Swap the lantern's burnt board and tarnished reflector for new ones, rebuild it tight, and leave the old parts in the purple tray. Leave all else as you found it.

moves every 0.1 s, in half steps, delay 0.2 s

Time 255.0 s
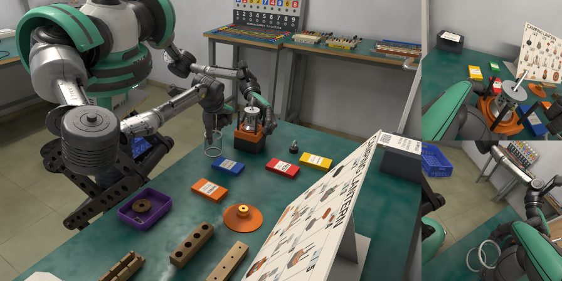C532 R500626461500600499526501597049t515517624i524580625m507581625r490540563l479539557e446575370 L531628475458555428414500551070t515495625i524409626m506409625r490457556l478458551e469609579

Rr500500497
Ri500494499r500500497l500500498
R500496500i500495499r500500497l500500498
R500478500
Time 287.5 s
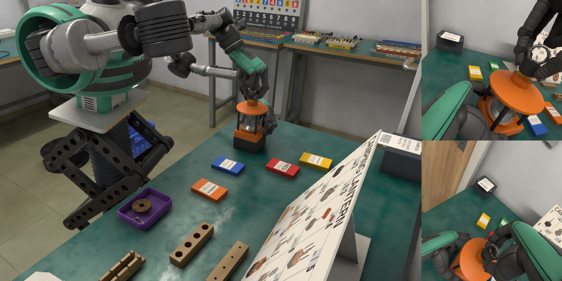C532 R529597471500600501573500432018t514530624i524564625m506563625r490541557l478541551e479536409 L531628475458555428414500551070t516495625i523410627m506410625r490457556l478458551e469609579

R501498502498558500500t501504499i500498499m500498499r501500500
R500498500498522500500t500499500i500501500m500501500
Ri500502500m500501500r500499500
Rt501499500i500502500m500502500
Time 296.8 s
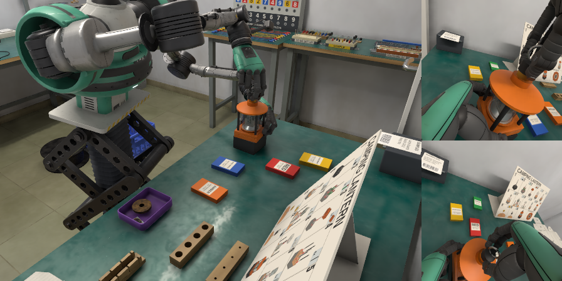C532 R529597471500600500535500406023t514527624i525566625m506565625r490541557l478540552e482539420 L531628475458555428414500551070t515495625i523410626m506409625r490457556l478458551e468610579

R500498500t501496500i499503500r500498503
Rr500499505l501499505
R500500500500488500500t500499500m501501500r500500504l500499503
R500500500500448498500i500501500r500501503l500500503
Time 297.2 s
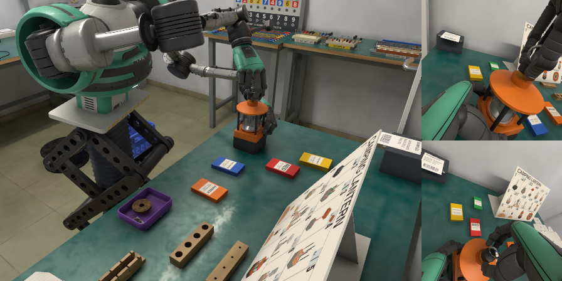C532 R529597471500600500535500406031t515524624i524569625m506570625r490540560l479540554e482538420 L531628475458555428414500551070t515495625i523410626m506409625r490457556l478458551e468610579

R498500500500412498500r500500502l500500502e480480431
R496498499500396500500r500500502
R496498499500394500500r500500502l500500501e464488409
R498500500500394500500l500500501
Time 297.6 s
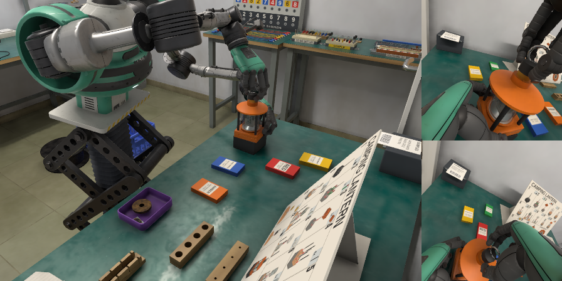C532 R530597471501600500565499424033t515523624i524570625m507570625r490540564l478540558e480536413 L531628475458555428414500551070t516495625i523410626m506409625r490457556l478458551e468610579

R500500500500392500500e457508414
R500498498502392500500
R499498498502396500500
R500500498502402500500e469528449
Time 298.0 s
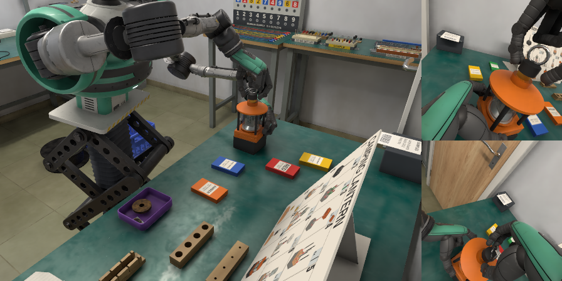C532 R529597471500600499600500492033t515523624i524570625m507570625r490540566l478539559e472536395 L531628475458555428414500551070t515495625i523410626m506409625r490457556l478458551e468610579

R502500499502406500500
R502500499502410500500
R502500499502412500500
R504500499502410500500
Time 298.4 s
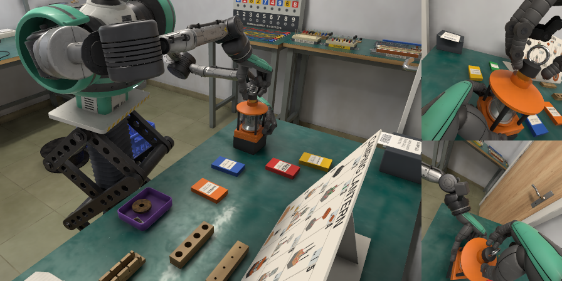C532 R529597471500600498579501561033t515523624i524571625m507570625r490540566l478539559e466541384 L531628475458555428414500551070t515495625i523410626m506409625r490457556l478458551e468610579

R502500500502406500500t500502500i500498500m500497500 Lt499475498i500512501
R502500500500400500500t500505500i500496500m500495500e538538548
R500500500500404498500i500496500m500495500
R500500502500438498500t500504500i500496500m500495500
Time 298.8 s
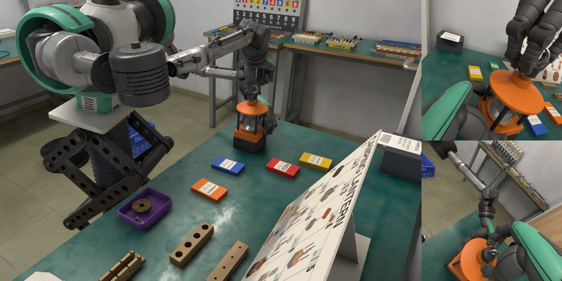C532 R529597471500600499525501597032t515523624i524570625m507570625r490540566l478539559e469552386 L531628475458555428414500551070t515495625i523410626m506409625r490457556l478458551e468610579

R500500500500484500500t500504500i500496500m500499500
R500500498500540500500t500503499i499499500m500498499e484486473
R499500498500584500500t501511497i499497499m499495498r500500498l501500499
R498498500500600500500t502517495i499493498m499491497r500500497l501500497
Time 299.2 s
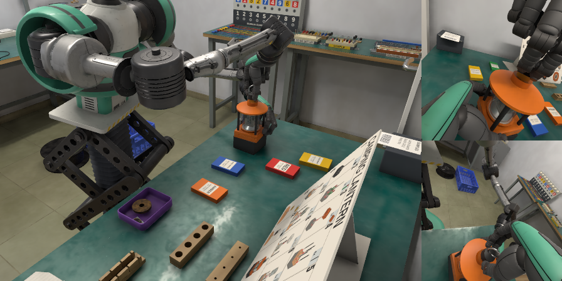C532 R530597471500600500485500599023t515528625i524565625m507565626r490540566l478539559e473555392 L531628475458555428414500550070t515495625i524410627m506409625r490457556l478458551e468610579

R498498501500598500500t503523492i498488496m499488495r500500497
R498498501500594498500t504525491i498487496m500487495r500500497l501500498e476440480
R497498503502592499500r500500497l501501498
R497498503502592500500t504526491i498487496m500487495r500500497l500500498e500466508
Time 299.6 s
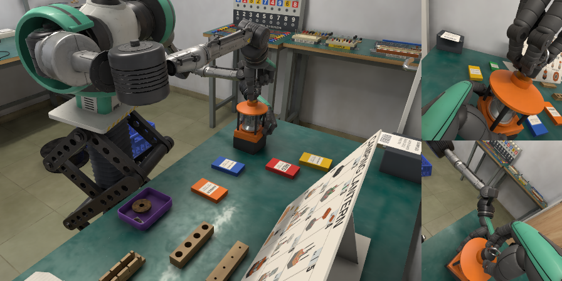C532 R530597470500600499544501590019t514530624i524565625m506564625r490540563l479540557e467549384 L531628475458555428414500551070t515495625i524410627m506409625r490457556l478458551e468610579

R497496503500594500500r500500497l500500498
R500498502500602500500t504526490r500501497l500500498
R501498502499608498500
R501498504499610498500r500501498l500501498
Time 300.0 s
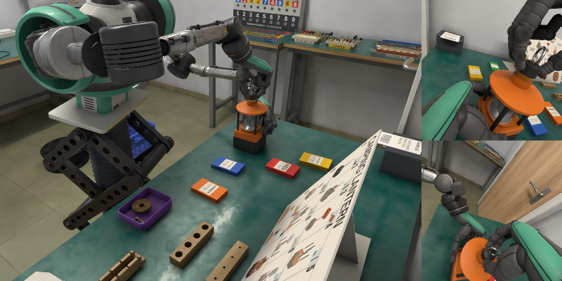C532 R529597470499600500594501534019t514531624i523565625m506563625r490540559l479540554e468539387 L531628475458555428414500551070t515495625i524410627m506409625r490457556l478458551e468609579

R501498504498610500500
R501498502500610500500e542482601 Lt501475498i499513500
R501498502498612500500m499487494r499501499l500501499
R501496502498612500500
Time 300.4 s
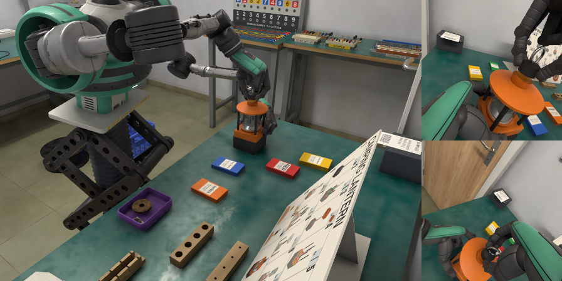C532 R529597471500600500594500466019t514530624i523565625m506563625r491541557l479541552e475537400 L531628475458555428414500551070t515495625i524410627m506409625r490457556l478458551e468609579

R501498502498608500500t504522492i499488496m499489495
R502498500498576500500t501509498i500495499m500495499
R502496500498534500500t500499500i500501500m501500500r501499501l500499500
Rt500499500m501501500
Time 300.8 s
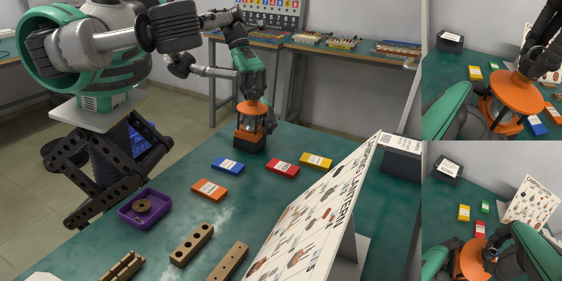C532 R529597471500600500534500406019t514530624i524564625m506563625r490542556l478542551e482540421 L531628475458555428414500551070t515495625i523410627m506409625r490457556l478458551e468609579

Rt501499500i499502500m500502500
Rt501499500i500502500m500502500
Rt501496500i500505500m500505500l501500501
R500500500t501495500m500505499r500499502l501499503
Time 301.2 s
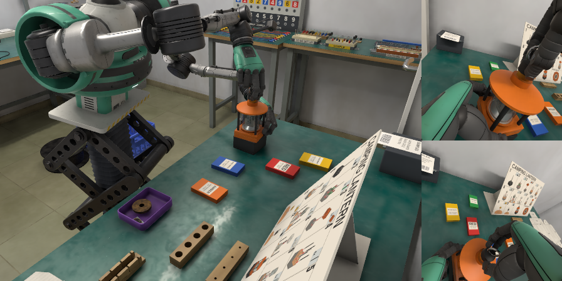C532 R529597471500600499527499404024t514527624i523566625m506566626r491541557l478541551e483540422 L531628475458555428414500551070t515495625i523410626m506409625r490457556l478458551e468609579

Rt501497500i500502500r499501505
R498500500500498500500m500501500r499499505l500499505
R498500500500464500500l500499504
R500500500502420500500r500500502l500499504e480456446
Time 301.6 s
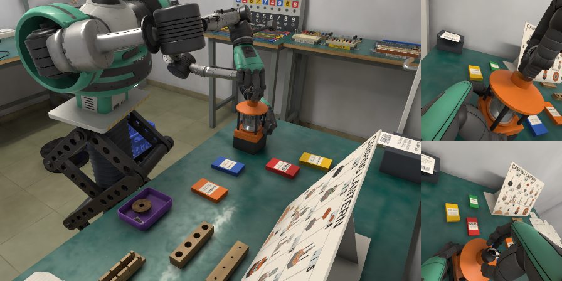C532 R529597471500600499527499404033t515523624i523571625m506571625r490541560l479540554e483540422 L531628475458555428414500551070t515495625i523410626m506409625r490457556l478458551e468609579

R499500498502394500500r500500502
R497498497500388500500r500500502
R496500499500386500500r500500502l501500501
R498498500500386498500r500500502
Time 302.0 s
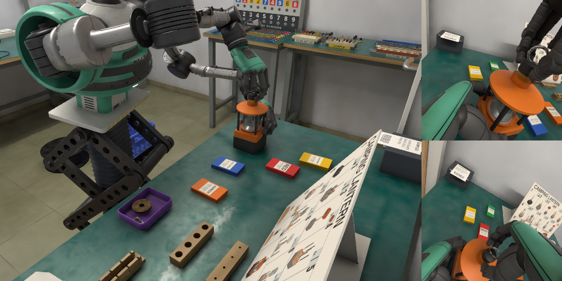C532 R529597471500600500576500435033t515523624i523570625m506571625r490540564l478539558e478534407 L531628475458555428414500551070t515495625i524410626m506409625r490457556l478458551e468609579

R498500500502388499500
R499500498502388500500e455524421
R500498498502394500500
R502498499502402499500
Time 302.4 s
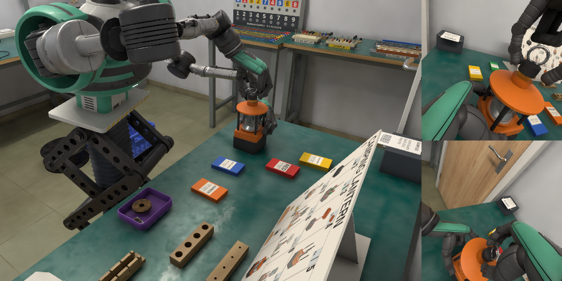C532 R529597471500600499599500512033t515523624i523570625m506571625r490540566l479539559e469538389 L531628475458555428414500551070t515495625i524410626m506409625r490457556l478458551e468609579

R502498499502408499500
R502500499502410500500
R504500499502410500500
R502500499500404500500
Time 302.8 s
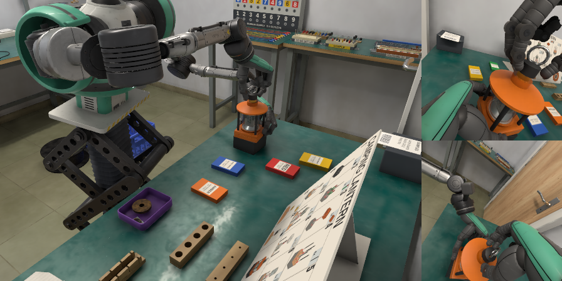C532 R529597471501600499573500568033t515523624i523570625m506571625r490540566l479539559e466543383 L531628475458555428414500551070t515495625i524410626m506409625r490457556l478458551e468609579

R502500499500398500500t500505500i500496500m500495500
R502500500500392500500
R500500502502408500500i500496500m500495500
R500500502502452500500t500504500i500495500m500495500
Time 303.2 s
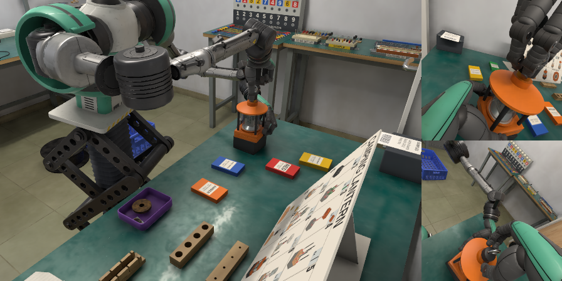C532 R529597470500600499512501599030t515524624i523569625m506569625r490540566l479539559e470554388 L531628475458555428414500551070t515495625i523410626m506409625r490457556l478458551e468609579

R500500500500506498500t500502499i500499499m500498499
R499500498499560498500t501514496i499495498m500494497r500501498l500501499e472484452
R499500498498592500500t502524492i499491497m499490495r500500497l500500497
R498498500500602500500t503527491i499488497m499487495r500500497l501500497
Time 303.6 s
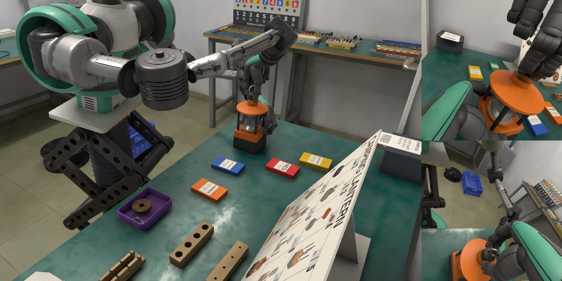C532 R530598471501600500481500598023t515527624i523565625m506565625r490540566l479539559e473556392 L531628475458555428414500551070t515495625i524410626m506409625r490457556l478458551e468609579

R498498501502600500500t503525491r500500497l501500497e463448456
R500498502502596499500t503525490i498488496m500486494r500500497
R500498502500592500500t503526490r500500497l500500498
R498498501500592500500m499486494r500500497l500500498
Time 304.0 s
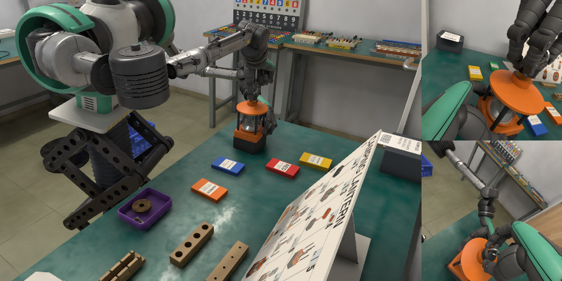C532 R529598470500600499551501586019t515530624i524564625m506564625r490540562l479539556e466546383 L531628475458555428414500551070t515495625i524410626m506409625r490457556l478458551e468609579

R500498502500594500500
R500498502502602500500t504526490r500501497l500501498
R500498502500608500500e537472560
R502498500500610500500
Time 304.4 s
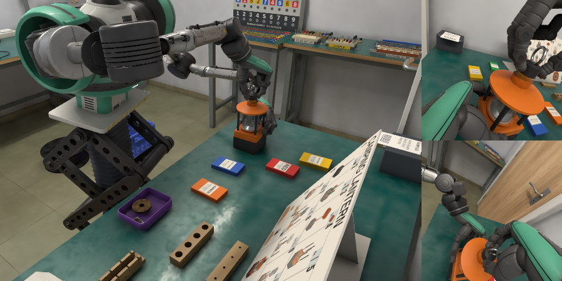C532 R529597471500600499594500535019t514530624i524563625m506564625r490540559l479539553e468539388 L531628475458555428414500551070t515495625i524410626m506409625r490457556l478458551e468610579

R502498500500610502500i498488496r499501499l500501499e545480593
R502498500500612502500
R502498500498612501500
R500498502498612501500r500502499l500501499e533516594
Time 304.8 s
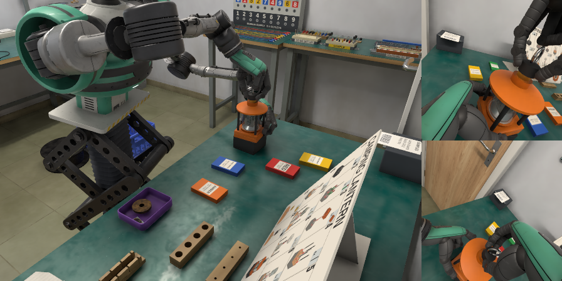C532 R529597471501600501590500457019t515530624i523563625m506564625r490541557l478541552e477535405 L531628475458555428414500551070t515495625i524410626m506409625r490457556l478458551e468610579

R500498502498598501500t503517495i499492498m500491497r500501499
R500498500500558502500t501504499i500498499m500498499r500499500l500500501
R498498500500522502500t500499500i500501500m500501500l500499501
Rt500499500i500502500m500501500
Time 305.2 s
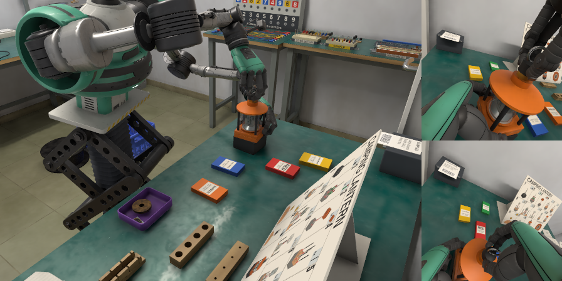C532 R530597471501600500544499410019t515530624i523564625m506564625r490543556l478542551e482538418 L531628475458555428414500551070t516495625i524410626m506409625r490457556l478458551e468610579

Rt501499500i500502500m500502500
Rt500499500i500502500m500502500
Rt500497500i500504500m500504500
Ri500503500m500503500
Rt500497500i500501500r500500502l501500502
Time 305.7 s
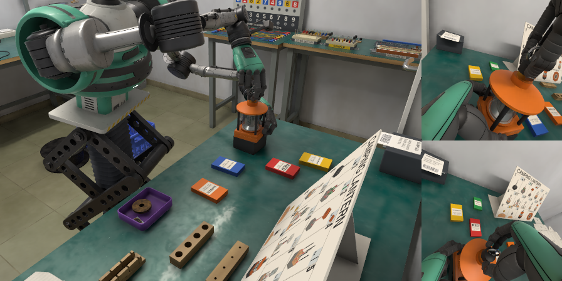C532 R529597471501600499535499406025t515527624i524566625m506567625r490541557l478541552e482539420 L531628475458555428414500551070t515495625i524410626m506409625r490457556l478458551e468610579

R500500500502486500500i500501500r500499506l501500503
R500500500502444500500l501499503e488482458
R498498500500406500500r500500503l501498503
R497498497500388500500r500500502l501498503
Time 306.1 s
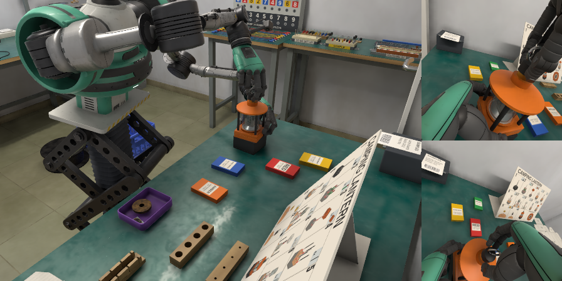C532 R530597471500600500543500410031t514523624i524569625m506570625r490540561l478541554e481537416 L531628475458555428414500551070t515495625i524410626m506409625r490457556l478458551e468610579

R497500497500384500500r500500502l501499503e462494402
R498500500500384500500r500500502l500500502
R498500500500386500500r500500502e453516406
R498498500502388499500r500500502l500500501
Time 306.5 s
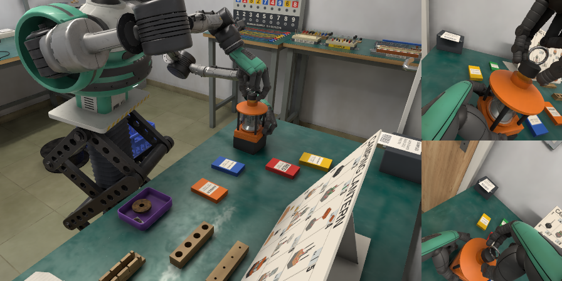C532 R529597471500600499595500469032t514523624i524570625m506570625r490540564l479539558e474536397 L531628475458555428414500551070t515495625i524410626m506409625r490457556l478458551e468610579

R499498498502392499500l500500501e460528435
R500500498502400500500
R504498499502408500500
R504498499502410500500
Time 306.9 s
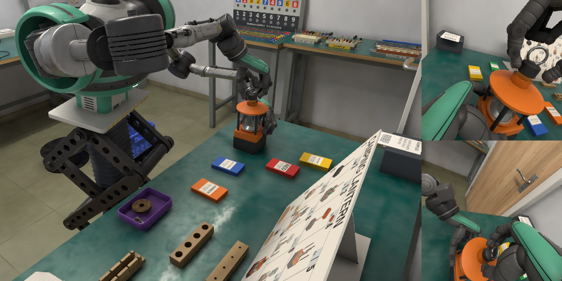C532 R529597471500600499592501539032t514523624i524570625m506570625r490540566l478539559e467539386 L531628475458555428414500550070t515495625i523410626m506409625r490457556l478458551e468610579

R502500499502412500500
R502500499502404500500e525566525
R502500499502394500500
R502502500502386500500
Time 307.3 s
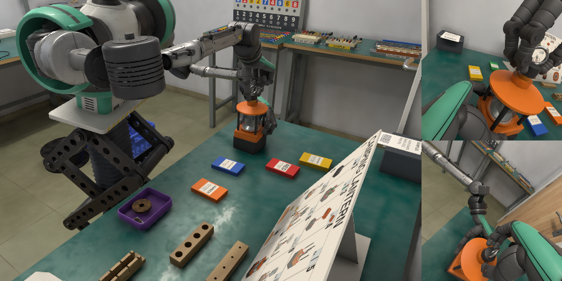C532 R529597470500600499541501591032t514523624i524570625m506570625r490540566l478539559e468552385 L531628475458555428414500551070t515495625i523410626m506409625r490457556l478458551e468610579

R501502502500384498500t501501500i500501501m500499500
R501500502500384498500t501505500i500497501m500495500e551500603
R500500502498384500500i500496500
R500498500498418500500t500504500i500494500m500495500
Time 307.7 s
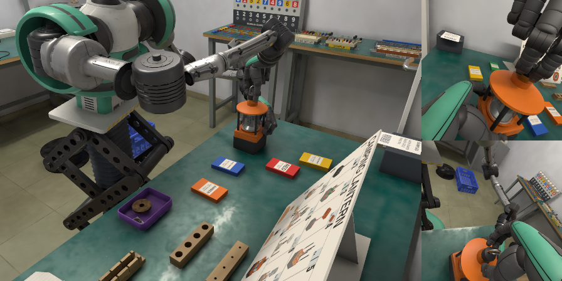C532 R530598471500600500460500592031t515524624i524570625m506569625r490540566l478539559e479558402 L531628475458555428414500551070t515495625i523410626m506409625r490457556l478458551e468610579

Rt500504500i500495500m500496500
R500498498498524500500t500507498i499497499m500497499r500500499
R499500498498572500500t501517494i499492497m500493496r500500497l501501498e475504424
R499500498498598500500t503526490i498488495m500489494
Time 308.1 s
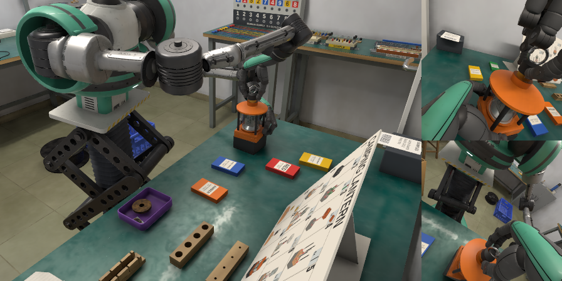C532 R529597471500600500424500565022t515528625i524565626m506564626r490540566l478539559e482557411 L531628475458555428414500551070t515495625i524410626m506409625r490457556l478458551e468610579

R499498498500608500500t504526491i498488496m500489495r500500497l501501497
R498496500500610500500i498487496m500488495r500500497e448488407
R496496499500608500500t505525491r500500497l500500498
R498496501500604498500r500500497l500500498
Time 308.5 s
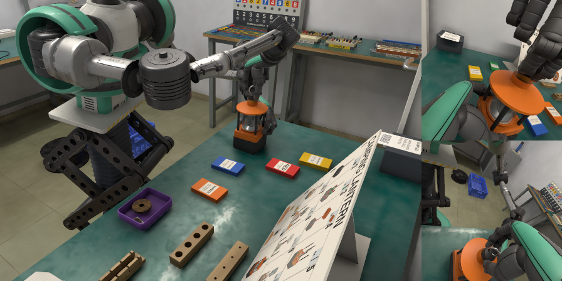C532 R530598470500600499485501599018t514530624i524564625m506563624r490540563l479540556e473557391 L531628475458555428414500551070t515495625i524410626m506409625r490457556l478458551e468610579

R498496501502600499500l500500498
R498496501502594499500r500501497l500501498e478442480
R497496503500590500500
R497496503500592500500t506525490r500501498l500501498
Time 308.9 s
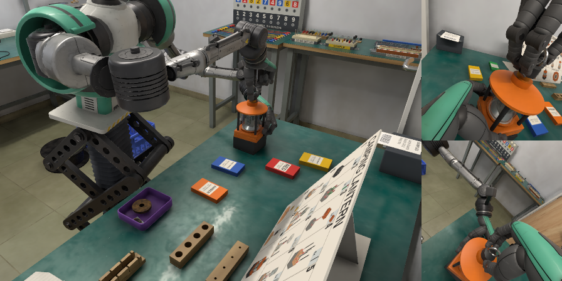C532 R529598470500600500556500583018t514530624i524564625m507563624r490540559l479540554e466548383 L531628475458555428414500551070t515495625i524410626m507409625r490457556l478458551e468610579

R497498503500596500500
R500498502498600500500
R500498502498606500500m499487495r500501499l500501499
R501496504498608500500e545476579
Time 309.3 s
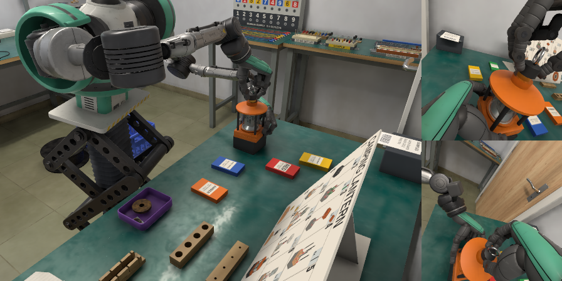C532 R529598470499600500596501529018t514531624i524564625m507563625r490541557l478541552e469541388 L531628475458555428414500551070t515495625i524410626m507410625r490457556l478458551e468609579

R501496504498610500500
R501496502498610500500t507525491r499502499e542494597
R501498502498610500500e535498595
R500496502498582500500t509526490e522492577
